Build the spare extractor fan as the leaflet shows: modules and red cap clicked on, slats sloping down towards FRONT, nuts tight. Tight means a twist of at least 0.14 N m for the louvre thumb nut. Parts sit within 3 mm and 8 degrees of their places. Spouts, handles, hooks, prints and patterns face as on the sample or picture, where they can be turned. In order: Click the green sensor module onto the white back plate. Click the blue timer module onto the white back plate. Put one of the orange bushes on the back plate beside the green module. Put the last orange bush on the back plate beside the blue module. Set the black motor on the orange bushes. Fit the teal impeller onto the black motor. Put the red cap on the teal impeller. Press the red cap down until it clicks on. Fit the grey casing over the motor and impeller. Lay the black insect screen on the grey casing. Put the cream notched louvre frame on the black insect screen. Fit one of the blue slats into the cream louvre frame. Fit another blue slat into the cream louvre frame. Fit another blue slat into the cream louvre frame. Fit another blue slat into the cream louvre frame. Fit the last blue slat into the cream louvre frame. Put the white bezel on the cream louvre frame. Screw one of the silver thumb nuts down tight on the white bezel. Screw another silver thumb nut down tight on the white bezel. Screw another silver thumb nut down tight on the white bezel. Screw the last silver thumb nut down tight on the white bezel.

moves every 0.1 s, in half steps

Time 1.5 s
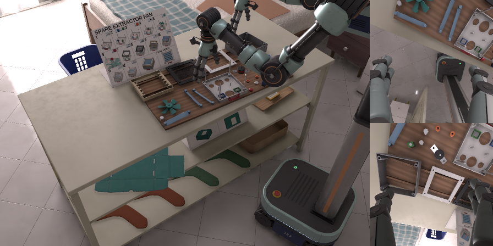C546 R565740654500600500439500421126t500425646i512574647m488574647e635685615 L520734554500600500561500579126t500575645i512426647m488426647e580701508

R504498499 L502498500
B499503504
B496511516
B493523532
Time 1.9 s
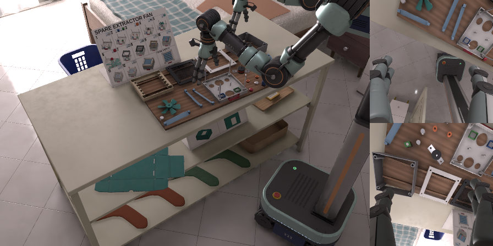C546 R561740649500600499442499419126t500425646i512574647m488574647e633685613 L519733548500600499558501581126t500575645i512426647m488426647e580701505

B489533547
B485542558
B482548567
B481550571
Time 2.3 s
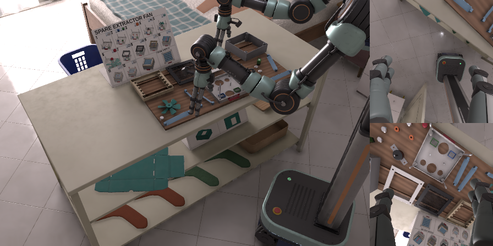C546 R541740614500600500454500411126t500425646i512574647m488574647e617686589 L514734508500600500545500589126t500575645i512426647m488426647e582701473

R506496501 B481550572
B483546567
B485541560
B488533549
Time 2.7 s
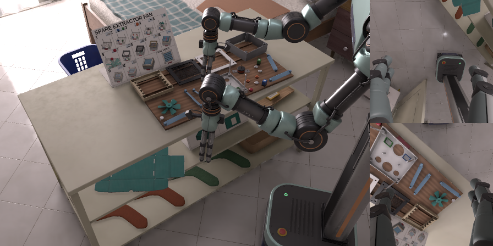C546 R523740565500600501474501404126t500425646i512574647m488574647e602685556 L518734455500600501526499596126t500575645i512426647m488426647e591701436

B491524535
L502496510 B495514521
hold
hold
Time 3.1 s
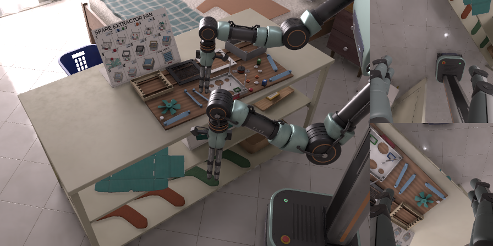C546 R519739548500600501480501402126t500425646i512574647m488574647e599685545 L522734438500600501520499598126t500575645i512426647m488426647e596701425

hold
hold
hold
hold
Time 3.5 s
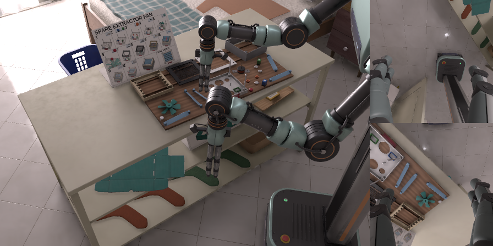C546 R519740549500600500480500402126t500425646i512574647m488574647e599685545 L522734439500600500520500598126t500575645i512426647m488426647e596701425

hold
hold
hold
hold
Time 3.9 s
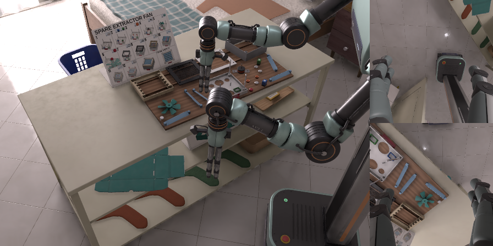C546 R519740548500600500480500402126t500425646i512574647m488574647e599685545 L522734438500600500520500598126t500575645i512426647m488426647e596701424

hold
R502496502498500500500
R499492506497502503500
R495486515495504505500 L504498499
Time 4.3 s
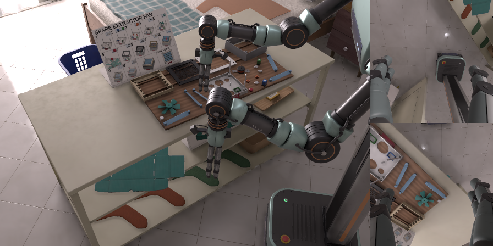C546 R518739549499600498479498402126t500425646i512574647m488574647e599685546 L522734438500600500520500598126t500575645i512426647m488426647e596701425

R493482526492504508500
R492480537488504509500
R496482546488506509500
R501486559488508509500
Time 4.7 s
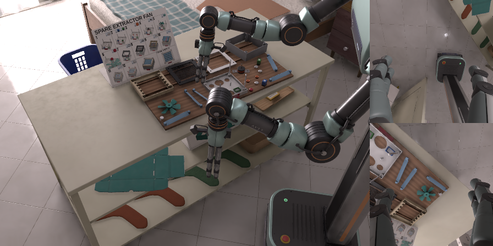C546 R516735558493599490476489404126t500425646i512574647m488574647e599686552 L522734439500600500520500598126t500575645i512426647m488426647e596701424

R514504571488508509500
R530522588491510506500
R548538598494512501500
R561546609496514499500
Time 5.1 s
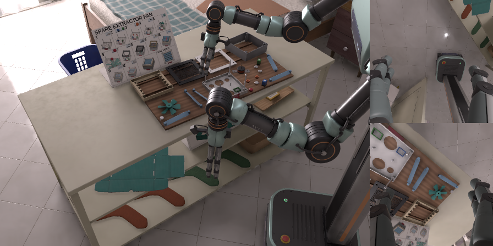C546 R523741577489598485469482407126t500425646i512574647m488574647e606691566 L522734439500600500520500598126t500575645i512426647m488426647e596701424

R570548613498514498500
R579544616500514500500
R584536612500512500500
R588526611500512500500
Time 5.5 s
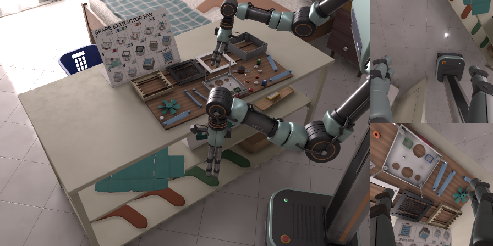C546 R537749598488598485461482410126t500425646i512574647m488574647e621696582 L522734439500600500520500598126t500575645i512426647m488426647e596701424

R593516613502510500500
R593508606503508497500
R592500598503508497500
R593492594505506497500
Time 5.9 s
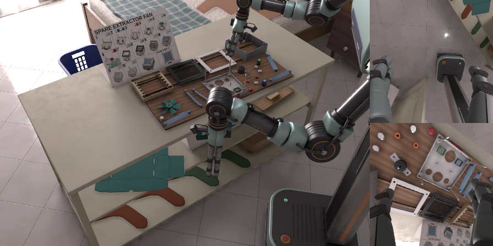C546 R557752622488599488454484413126t500425646i512574647m488574647e638694599 L522734439500600500520500598126t500575645i512426647m488426647e596701424

R588486583505504497500
R584482575505504497500
R581480568507502494500
R575476561507500494500
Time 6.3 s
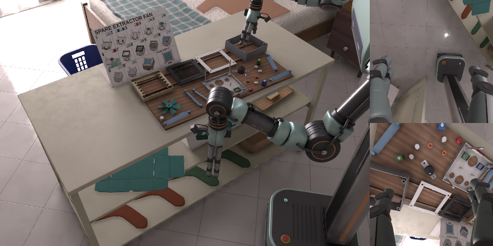C546 R577748641491599493451490413126t500425646i512574647m488574647e654686612 L522734439500600500520500598126t500575645i512426647m488426647e596701424

R569474552507500494500
R561472544507500492500
R551472536505498493500
R543472527503498493500
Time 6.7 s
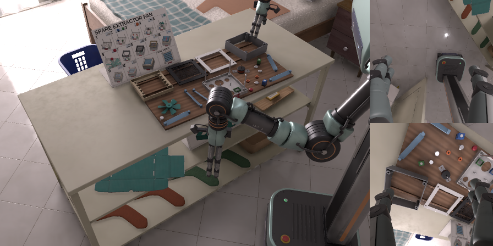C546 R589743651496600497452496412126t500425646i512574647m488574647e664675621 L522734439500600500520500598126t500575645i512426647m488426647e596701425

R535474521503498495500
R528476516503498495500
R523480511503498495500
R518484508
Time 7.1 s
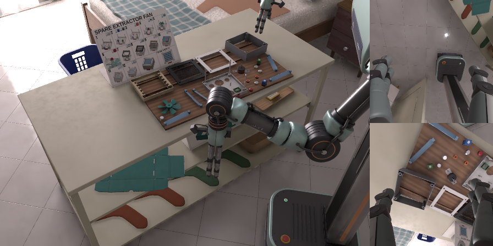C546 R595739655499600500453499412126t500425646i512574647m488574647e668666625 L522734439500600500520500598126t500575645i512426647m488426647e596701425

R513488503502498498500
R508492500
hold
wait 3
R503496497
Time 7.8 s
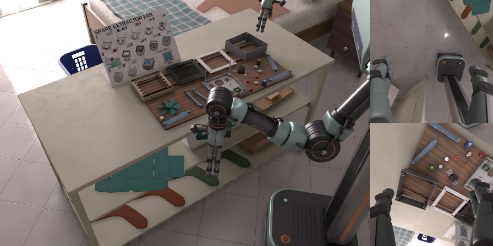C546 R596738655500600500454500411126t500425646i512574647m488574647e668664626 L522734439500600500520500598126t500575645i512426647m488426647e596701425

R505494495
hold
hold
hold
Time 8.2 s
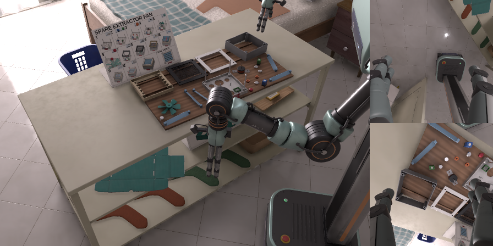C546 R596737655500600500454500411126t500425646i512574647m488574647e669663626 L522734439500600500520500598126t500575645i512426647m488426647e596701425

R503500497 L502502498
R503512497e500516498 L502512498e498512500
R503528497e498534498 L502528498e498530500
R502542498e498548498 L502544498e498542502
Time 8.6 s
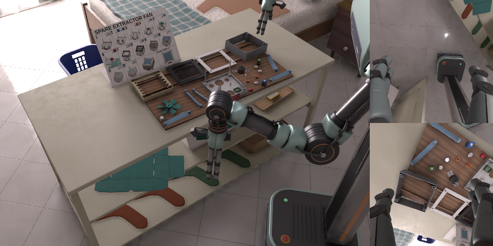C546 R596742655500600500454500411126t500425646i512574647m488574647e669667626 L522738439500600500520500598126t500575645i512426647m488426647e596704425

R500548498e497556495 L502550498e500544502
R502548498e497554495 L502548498e500544502
R503542497e498548498 L502544498e500542502
R503538497e498544500 L502540498e498542500
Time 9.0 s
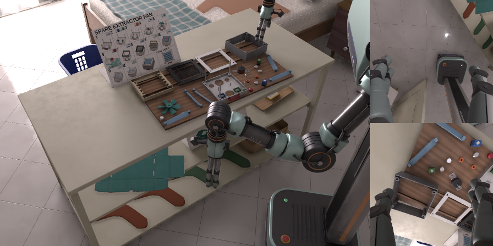C546 R596751655500600500454500411126t500425646i512574647m488574647e669677625 L522748439500600500520500598126t500575645i512426647m488426647e597713425

R502538498e498546498 L503540497e498542500
R502538498e498544498 L502538498e498542500
R502530498e501534504 L502532498e496540501
R502514498e501518506 L502516498e494528501
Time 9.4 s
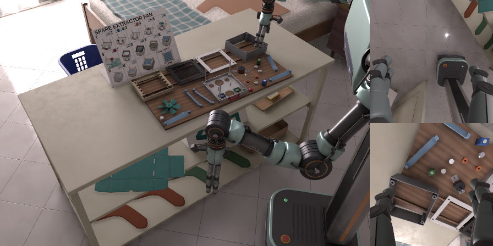C546 R596760655500600500454500411126t500425646i512574647m488574647e669686626 L522757439500600500520500598126t500575645i512426647m488426647e596723425

hold
hold
hold
hold
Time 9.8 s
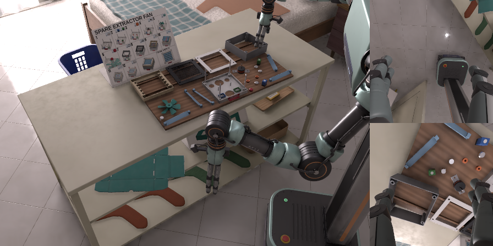C546 R596760655500600500454500411126t500425646i512574647m488574647e669686626 L522756439500600500520500598126t500575645i512426647m488426647e596724424

R498498498500502500500t500501500i500499500m500499500
R492498500500506500500t500510500i500490500m500490500
R486498501500512500500t500512500i500488500m500488500
R480498502500516500500t500511500i500489500m500489500
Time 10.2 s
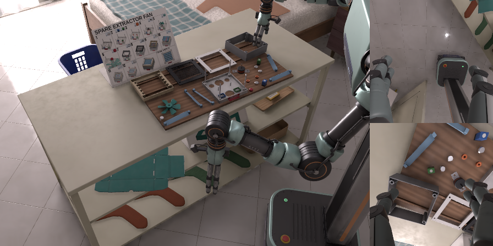C546 R594760655500600500450500414115t500433646i512565647m488565647e667689625 L522756439500600500520500598126t500575645i512426647m488426647e596724425

R470498505500524500500t500508499i500490499m500490499
R462498506502530500500t500506500i500489500m500489500
R456498506502534500500t500506500i500489500m500489500
R452498507500538502500t500506500i500488500m500488500
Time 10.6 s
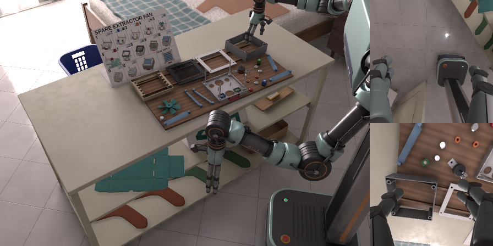C546 R585760657500600500430500429091t500443646i512551647m488551647e657698621 L522756439500600500520500598126t500575645i512426647m488426647e596724425

R452498507500540502500t500507500i500489500m500489500
R450498507502540500500t500508500i500489500m500489500
R450498507502540500500t500508500i500488500m500488500
R456498506500540500500t500509500i500488500m500488500
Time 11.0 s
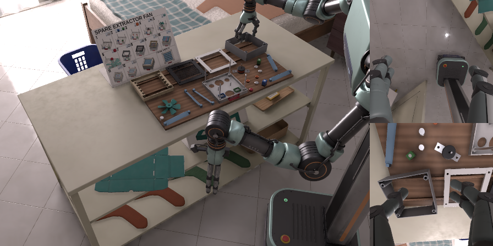C546 R574761659500600500412500453069t500452646i512538647m488538647e642702616 L522757439500600500520500598126t500575645i512426647m488426647e596724425

R485498499500540500500t500509500i500488500m500488500
R515498495502540500500t500509500i500488500m500488500
R541498491502540502500t500510500i500489500m500489500
R553498488500540502500t500512500i500494500m500494500
